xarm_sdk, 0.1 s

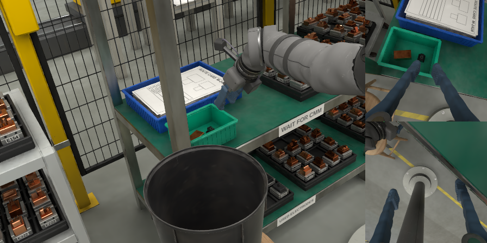R 416 0 1025, 0 0 -100, 38 -93 0, 124. L 616 165 690, 54 -27 -80, -39 -92 4, 26. Camera 215 961 1207, 48 -69 -54, -86 -50 -13
right.set_servo_cartesian([415.8, 0.1, 1024.9, 179.9, 0.0, 22.0])
right.set_gripper_position(850)
left.set_servo_cartesian([616.2, 165.0, 690.2, 176.9, -37.2, -20.9])
left.set_gripper_position(177)

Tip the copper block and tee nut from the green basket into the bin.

right.set_servo_cartesian([415.9, 0.0, 1024.9, 180.0, 0.0, 22.0])
left.set_servo_cartesian([633.0, 124.4, 656.3, 179.4, -43.6, -27.1])
